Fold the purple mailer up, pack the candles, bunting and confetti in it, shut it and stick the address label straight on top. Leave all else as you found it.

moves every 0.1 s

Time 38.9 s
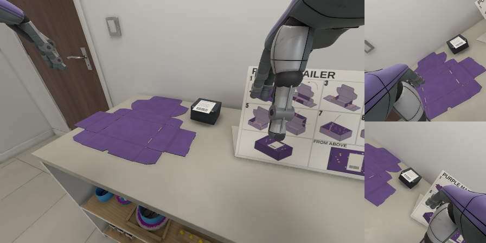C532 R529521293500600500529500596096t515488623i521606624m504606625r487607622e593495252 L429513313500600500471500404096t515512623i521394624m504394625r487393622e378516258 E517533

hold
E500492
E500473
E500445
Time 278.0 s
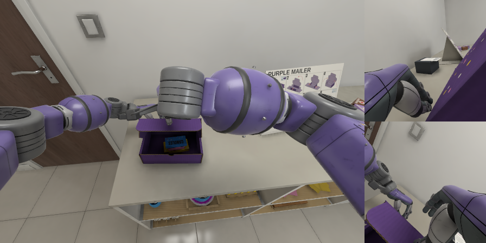C545 R487571329495597524479476595056t515511624i521582625m504582625r487583622e568548298 L476615360556581485434534433000t514460624i522451625m504450625r487449622e415551291 E500546

R500514493502500501500 L501503495
R500513490503500501500 L500501498
R500514488504500501500
R500514488504500500500
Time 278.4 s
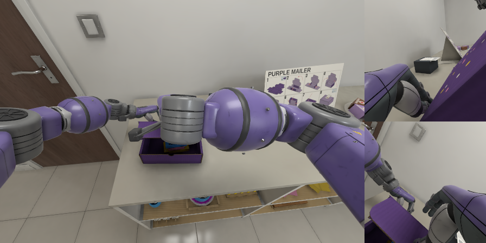C545 R487577324494596529479471593055t515512624i521582625m504582625r487583622e569553297 L476616359556581485434534433000t514460624i522451625m504450625r487449622e414551291 E500546

R501514489503500500500e502507497
R500514489504500501500e502507496
R500515490505500502500
R501517492507500502500t501499500
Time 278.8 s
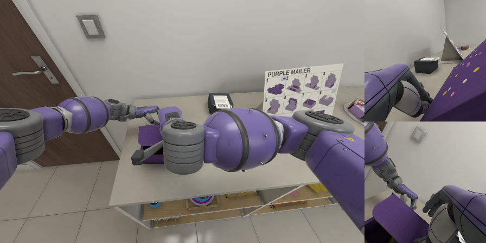C545 R487584320492593535480464591055t515512624i521582625m504582625r487583622e570557295 L476616360556581485434534433000t514460624i522451625m504450625r487449622e414552291 E500546

R501518495509500501500
R501517498509500502500
R501516503509500502500t500499500 Lt500497498
R500515509509500502500e504507496
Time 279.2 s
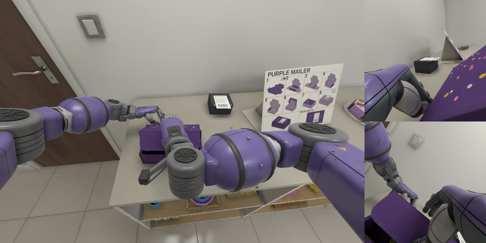C545 R487590321490587548481451585056t515511624i521582625m504582625r487583622e572563292 L476616359556581485434534433000t513460624i522451625m504450625r487449622e414552291 E500546

R500514513507500501500e504504497 Lt501496498
R501512515505500501500e504503497 Lt501496499
R500511514503500501500e503502498
R500511512
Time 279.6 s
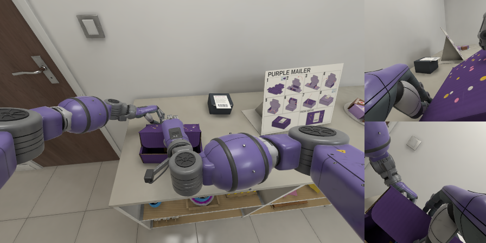C545 R487595326488584553481446582058t515509624i521582625m504582625r487583622e573564291 L476616360556581485434534433000t513460624i522451625m504450625r487449622e414552291 E500546

R500513509499500500500t500502501
R500515505497500499500t500503501
R501514502495500499500
R500513501494500498500t500502500i500499500r500499500 Li500499500
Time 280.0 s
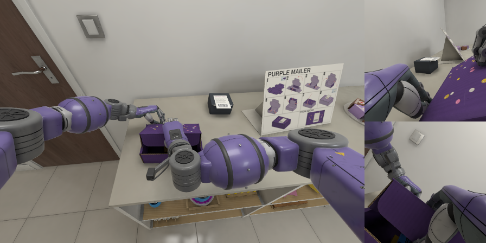C545 R487600327489586549481450584059t515509625i521584625m504582625r487583622e573566290 L476616360556581485434534433000t513460624i522451625m504450625r487449622e414552291 E500546

R500512501492500498500t500506499i500494500m500498500r500494500
R500510500491500498500t500507499i500493500
R500508499490500498500e498495504
R500507499489500497500t499507500e497493505
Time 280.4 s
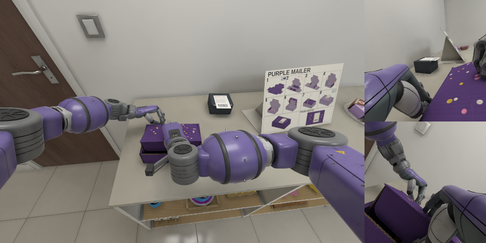C545 R487604326492593537479462590057t516510624i521581625m504582625r487577622e572565291 L476616359556581485434534433000t513460624i521451625m504450625r487449622e414551291 E500546

R500506499489500497500i500496500e497495504
R500506497489500497500t499505500i500497500e497496503
R500505496490500498500t500502500i500499500m500499500
R499504496491500498500t500500499i500501500m500499500r500501500
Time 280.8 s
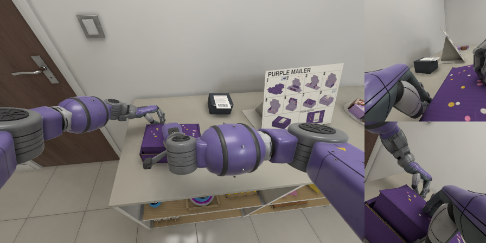C545 R487606325495597524479475595062t516507624i521583625m504585625r487577622e571563292 L476616359556581485433534433000t513460624i521451625m504450625r487449622e414551291 E500546

R498504494491500498500t500499500m500499500r500502500
R499504491492500498500i500501500m500499500r500503500
R504504485t500498500i500501500m501500500r500503500
R508504480t500495500i500506500m500504500r500507500
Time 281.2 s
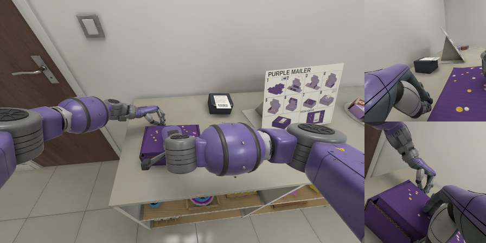C545 R488607319496598517479482596065t516507624i521585625m504587625r487580622e571564292 L476616359556581485434534433000t513460624i521451625m504450625r487449622e414552291 E500546

R506508484t500493500i500510500m500508500r500515500
R502511492500500500500t499494500i500510500m500507500r500513500
R501511497i500505500m500505500e501502498
R500510498i501500500
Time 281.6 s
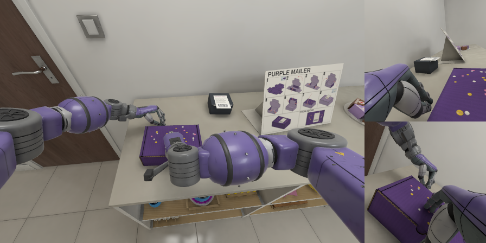C545 R489611316496598518479481596080t515500624i521595625m504595625r487593622e572566290 L476616360556581486434534433000t513460624i521451625m504450625r487449622e414552291 E500546

R500508499i500498500 Li501498500
R500505500m499501501
Rm500500501
Rm500499501 Li500498500
Li500498500
Rm500499501 Li500498500
Rm500498501
Rm500498502
L500501501
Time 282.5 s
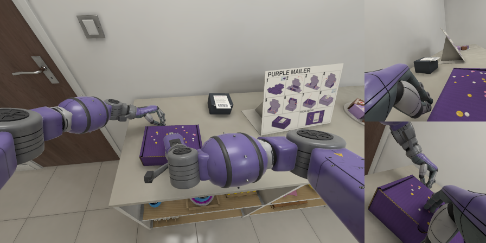C545 R489612316496598519479481596080t515500624i521593625m504595625r487594622e572567290 L476616359556581485434534433000t513460624i522451625m504450625r487449622e414552291 E500546

Rm500497502
L500501501
hold
hold
R501497500m500497501 L499496505
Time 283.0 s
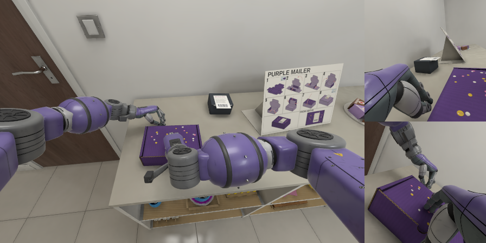C545 R489611316496598519479480596079t515500624i521593625m504595626r487594622e572567290 L476617360556581485434534433000t513460624i522451625m504450625r487449622e414552291 E500546

R501489500 L499491510
R500478499m500498499 L498482510
R501473498t500504500i500497500m500499499r500498500e500486507 L496475505501499500500
R508478506501500500500t500509500i500491500m500494499r500492500 L492475495504497502500
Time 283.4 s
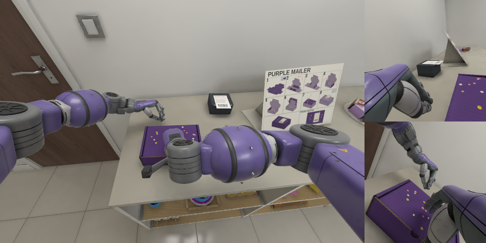C545 R489603316496598517478482596077t515500624i521593625m504591626r487593622e572563292 L475609363556581486434534433000t513460624i522451625m504450625r487449622e414548292 E500546

R516486516503500499500t500513500i500488500m500489499r500488500 L490481483507495503500
R525494525504501498500t500512500i500488500m500488500r500488500 L487488472511493503500
R532499531504501498500t500512500i500488500m500488500r500488500 L486492466513492503500
R538502534504500498500t500510500i500488500m500488500r500488500e534487487 L486494463513491502500
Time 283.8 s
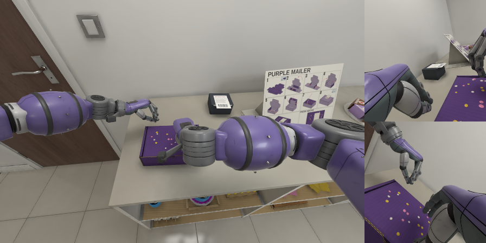C545 R500600326499597523479478595049t515514624i521579625m504579625r487580622e582558289 L469603353552585505439541432000t513460624i522451625m504450625r487449622e395541279 E500546

R540503533505500498500t500509500i500495500m500495500r500495500e533488485 L488496464513490502500
R540504531506501499500t500502500i500495500m500495500r500495500e530491483 L490497465512490502500
R541503529507501500500t500502500m500497500r500497500 L492496465512490503500
R543501527509501500500t500499500i500499500m500499500 L493494466510489506500
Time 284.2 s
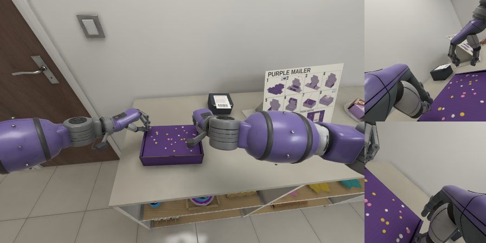C545 R518601340501595531479470593035t515521624i521571625m504571625r487572622e596554282 L464601339546584529448552432000t513460624i522451625m504450625r487449622e382546258 E500546

R543500524511501501500t500505499i500497499m500499499 L494490469507490508500
R542499522512501502500t500502500i500499500m500499500e525498475 L494487478501493509500
R542498520513502503500t500502500e522498475 L492487487495496511500
R542498520514502504500t500506499i500497500m500498500e519501475 L490487493491500512500
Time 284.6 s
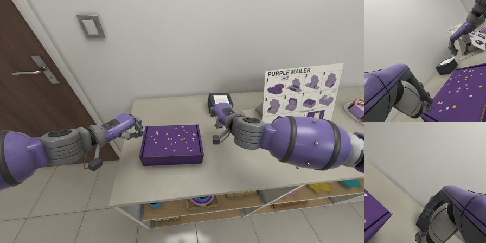C545 R537600351499588547482453587031t515524624i521569625m504570625r487570622e607553271 L460596329529588536449547428000t513460624i522451625m504450625r487449622e377540250 E500546

R543498521515502504500t500500501i500501500m499500500e516503476 L488488497489503512500
R544499522516503505500i500501500m500501500e512506478 L485488499488504511500
R543499523516503505500m500501500e507509483 L482488501488505510500e502475503
R542501524516502505500t500499500e503512487 L480488501487505510500e501484502
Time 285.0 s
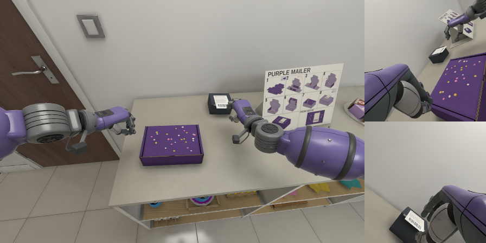C545 R555599361495575566489434574031t515524625i521569625m504570625r487570622e612555262 L452591327515597520439525425000t513460624i522451625m504450625r487449622e377527252 E500546

R541502525516502505500e498515492 L480488499487506510500e501490502
R527502517511502504500 L487491498491505507500
R510502506 L495497499
hold
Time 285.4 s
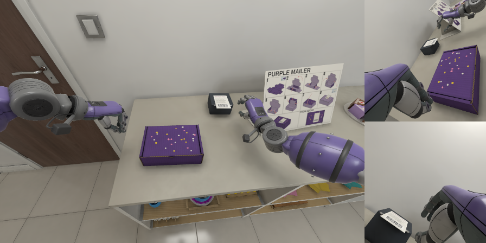C545 R568599369493563577494423563031t515524625i521570625m504570625r487570622e611559259 L446588326506600506433508427000t513460624i522451625m504450625r487449622e378524252 E500546

hold
hold
hold
R499499500
hold
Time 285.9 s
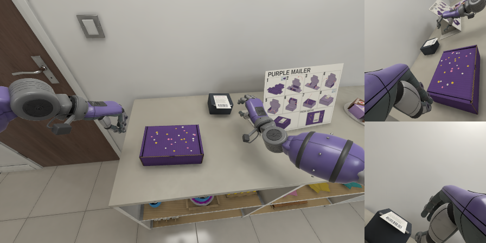C545 R567599369493563577494422563031t515524625i521570625m504570625r487570622e611559259 L446588326506600506433508427000t513460624i522451625m504450625r487449622e378524253 E500546

R500499500
hold
hold
R484514506507501500500
R469528514513502500500
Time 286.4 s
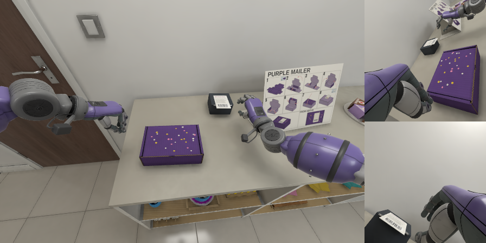C545 R565601370494560580495420559031t515524625i521570625m504570625r487570622e609563261 L446588326506600506433509427000t513460624i522451625m504450625r487449622e378524253 E500546

R468530521512502501500
R476523526509502501500
R488514525
R495507522501500500500e480503518
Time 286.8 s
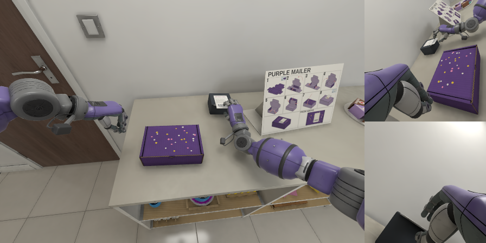C545 R555611381495548587497412548031t515524625i521570625m504570625r487570622e593575270 L446588326506600506433508426000t513460624i522451625m504450625r487449622e378524252 E500546

R499503513
Li501498500
R500500500
Rt500504500i500498500m500498500r500497500
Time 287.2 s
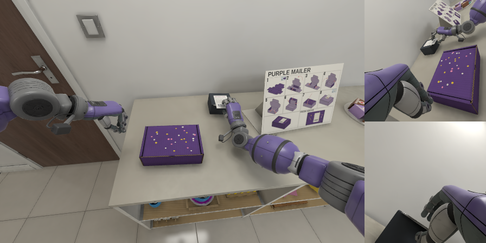C545 R554611384495548587497412548031t515524625i521570625m504570625r487570622e590575273 L446588326506600506433509427000t513460624i522451625m504450625r487449622e378524252 E500546

Rt500506500i500496500m500495500r500495500
Rt500506500i500496500r500495500
Rt500505500i500495500m500495500r500494500
Rt500505500i500495500m500495500r500494500
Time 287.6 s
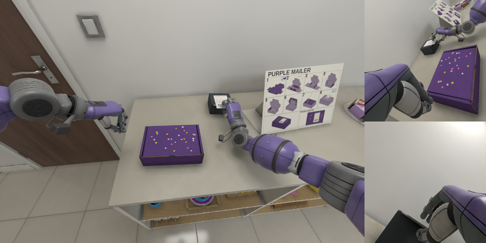C545 R554611384495548587497412548020t515530625i521565625m504565625r487564622e590575273 L446588326506600506433509427000t513460624i522451625m504450625r487449622e378524252 E500546

Rt500505500i500495500m500495500r500494500
Rt500505500i500495500m500495500r500494500
Rt500505500i500495500m500495500r500494500 Li500498500
Rt500505500i500495500m500495500r500494500
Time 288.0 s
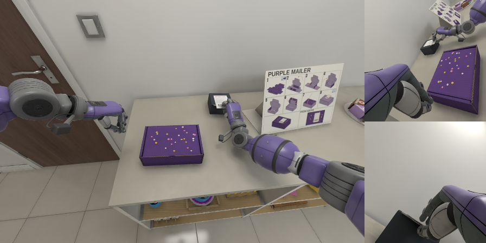C545 R554611384495548587497412548007t515537625i521558625m504558625r487556622e590575273 L446588326506600506433509427000t513460624i522451625m504450625r487449622e378524252 E500546

Rt500505500i500495500m500495500r500494500 Li500498500
Rt500505500i500495500m500495500 Li500498500
Rt500505500i500495500m500495500 Li500498500
Rt500505498i500498499m500499499
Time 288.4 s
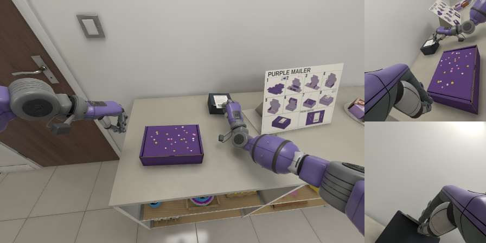C545 R554611384495548587497412548002t515538626i521555626m504554626r487552622e590575273 L446588326506600506433509427000t513460624i522451625m504450625r487449622e378524253 E500546

Rt501511496i500496498m500498498r501497499
Rt501517493i499493496m501497497
Ri499492497m501496498r501496498
R500501500m501495498
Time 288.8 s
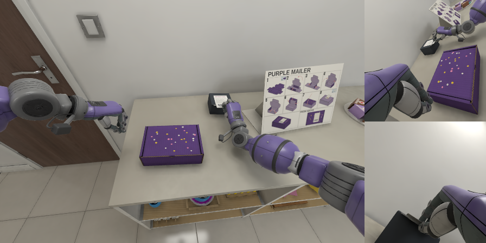C545 R554611384495548588497412548000t515542624i521555625m504555625r488552622e590575273 L446588326506600506433509427000t513460624i522451625m504450625r487449622e378524253 E500546

Rt501513495m500495498
Ri500492497
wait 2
R500493501
R500485502
R500481504
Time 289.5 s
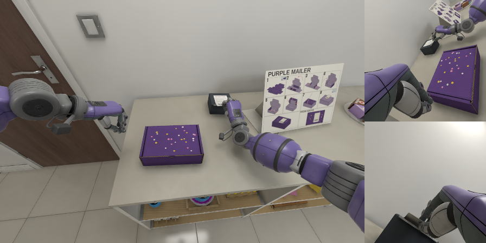C545 R554609384495548587497412548000t515542624i522554625m504554625r488551622e591574273 L446588326506600506433508427000t513460624i522451625m504450625r487449622e378524252 E500546

R500480505
R500481505
R500482507
R500482510
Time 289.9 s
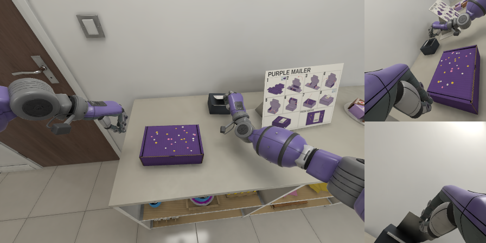C545 R554599387495548587497412548000t515543624i522554625m504554625r488548621e593571274 L446588326506600506433509427000t513460624i522451625m504450625r487449622e378524252 E500546

R500484511
R500483509
R500483507e502490505
R501483501
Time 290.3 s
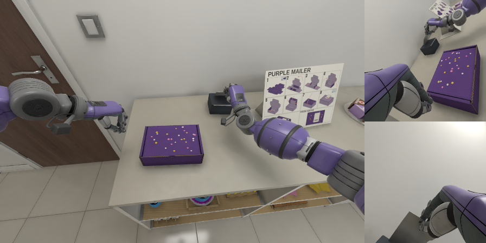C545 R554592391495548587497413548000t515543624i522554625m504554625r488548620e593568276 L446588326506600506433509427000t513460624i522451625m504450625r487449622e378524252 E500546

R500483494
R500486488
R499487486t501511497i499492497r500501500
R490490482 Li501498500
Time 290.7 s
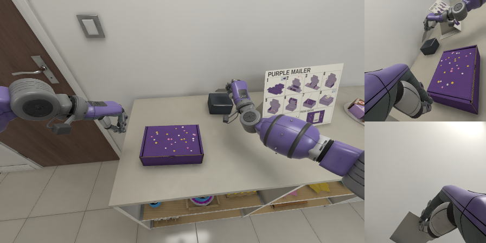C545 R554585387495548587497413548000t515543624i522554625m504554625r488549620e598565273 L446588326506600506433509427000t513460624i522451625m504450625r487449622e378524253 E500546

R480493479500499501500
R471496473e504501496
R465498468500498501500e501503497
R461499465499498501500e498507497
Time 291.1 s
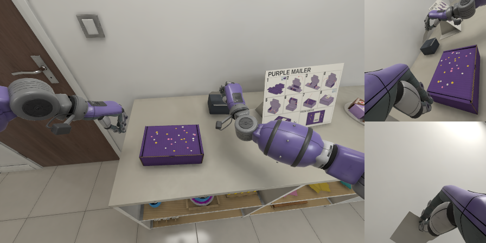C545 R542583375493548587497413548000t515543624i521554625m504554625r488549621e600565271 L446588326506600506433508427000t513460624i522451625m504450625r487449622e378524252 E500546

R461499465e494509499
R460501466499499500500e491511501
R459500465500498501500i499491496m500495497e488513502
R460500466
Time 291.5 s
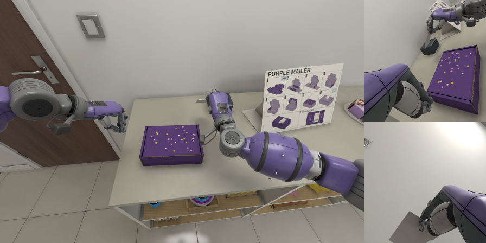C545 R524583359491549586497413549000t515543624i521554625m504554625r488549621e596570271 L446588326506600506433508427000t513460624i522451625m504450625r487449622e378524252 E500546

R461498467500499501500 Li500498500
R460498466
R461498466500499500500e476517505 Li500498500
R460499464e472517506 Li500498500
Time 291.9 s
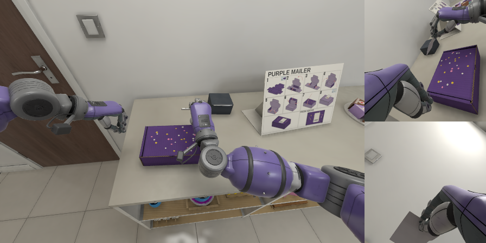C545 R507582344489549586497413549000t515543624i521554625m504554625r488549621e587578273 L446588326506600506433508427000t513460624i522451625m504450625r487449622e378524252 E500546

R461498466e469518503 Li500498500
R460498464500499501500e465520501
R464499466e466518500
R478500479
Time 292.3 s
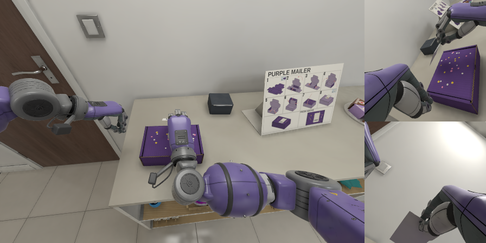C545 R490581329488549586497413549000t515543624i521554625m504554625r488549621e572587273 L446588326506600506433508427000t513460624i522451625m504450625r487449622e378524253 E500546

hold
R500500500500500500500
hold
R500502501 L501500501500501500500
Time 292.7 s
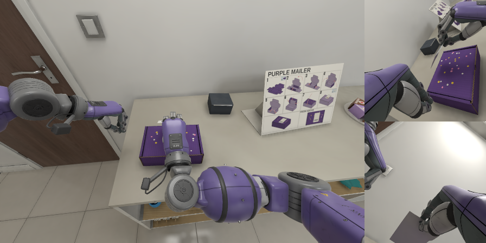C545 R488581327489549586497413549000t515543624i521554625m504554625r488549621e570587273 L446588326506600506433508427000t513460624i522451625m504450625r487449622e378524252 E500546

R500510504500502500500 L510503507499504501500
R500519507500503500500 L519507514499507502500
R500524507500503500500 L523508518499509502500
R500523503 L523507518499510501500
